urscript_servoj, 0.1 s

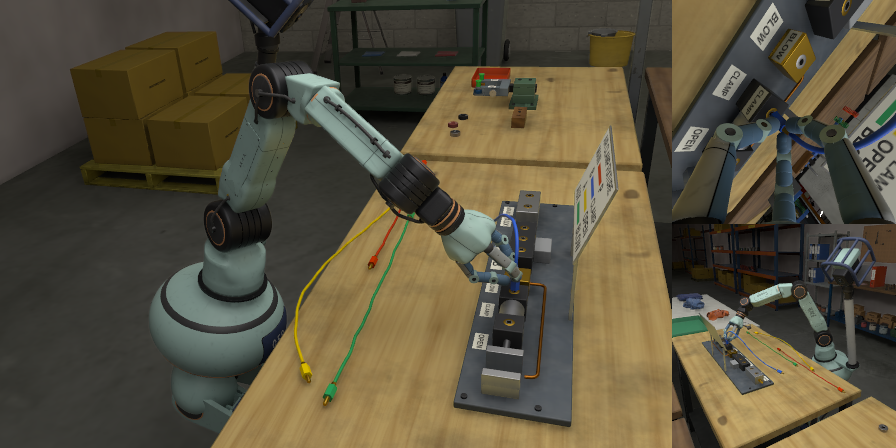R joints 32 11 89 54 50 -73, 592 -187 96, 64 23 -74, 73 14 67, 8, tips 0 -14 146, 10 5 146, -10 6 146. Torso joints 60. Base. Camera 639 -1170 706, -30 84 -46, 95 30 -8
servoj([0.5637, 0.1995, 1.5606, 0.9387, 0.8730, -1.2701])
rq_move(240)
set_thumb([0.000, -0.014, 0.146])
set_index([0.010, 0.005, 0.146])
set_middle([-0.010, 0.006, 0.146])
set_torso([0.060])
set_base([0.000, 0.000, 0.0000])

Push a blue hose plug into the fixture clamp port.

servoj([0.5638, 0.2067, 1.5853, 0.9576, 0.8567, -1.3000])
rq_move(255)
set_index([0.000, 0.002, 0.141])
set_middle([0.000, 0.002, 0.141])
